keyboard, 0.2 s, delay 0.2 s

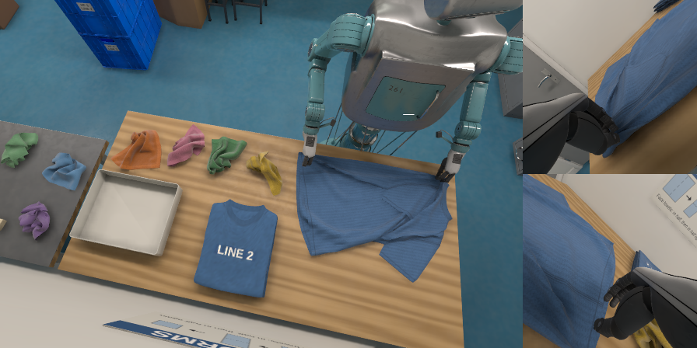R 194 1131 522, -1 100 -4, -20 -4 -98, 32, tips 15 23 125, 21 70 125, 4 70 125. L 777 1170 452, -3 99 -14, 19 15 97, 0, tips 15 -43 123, 21 -57 125, 4 -56 125. Base. Camera 1982, -1 93 37, 100 1 0

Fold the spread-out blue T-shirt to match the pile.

R> d2 r1 s15 i1
